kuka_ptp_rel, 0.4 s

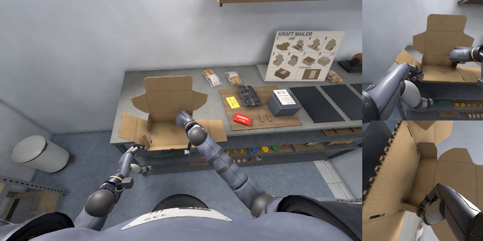R joints 6 10 -36 103 -16 -49 -31, 537 -67 885, 65 -40 -64, 52 86 0, 0, tips 15 32 123, 18 43 123, 6 45 63, -10 43 56, -22 42 51. L joints -42 22 -12 134 -3 -28 60, 329 131 915, 34 -58 -74, -93 -32 -18, 67, tips 15 -6 125, 21 -87 125, 4 -88 125, -12 -89 122, -28 -91 109. Torso joints 801. Base. Head -4 56. Camera 119 -4 1500, 56 -4 -83, -6 -100 0

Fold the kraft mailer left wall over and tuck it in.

L: PTP_REL {A1 -3.51, A2 -2.51, A3 5.29, A4 -4.83, A5 7.02, A6 4.93, A7 7.30}
L: GRIP(67.3)
